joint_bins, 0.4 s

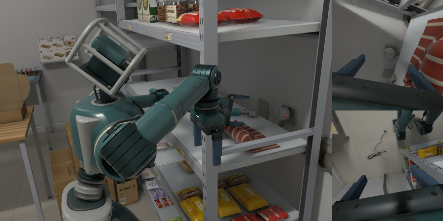R joints 19 118 16 125 -46 101 -141, 255 -329 213, 0 0 -100, 0 100 0, 110. L joints 79 29 -82 106 4 -76 172, 622 76 136, 98 -1 -18, -18 0 -98, 110. Torso joints 325. Base. Camera -51 -993 601, 27 90 -34, 95 -30 -6

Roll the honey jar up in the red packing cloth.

127 129 129 127 128 128 127 255 114 127 138 128 118 128 122 255 127 128 128 128
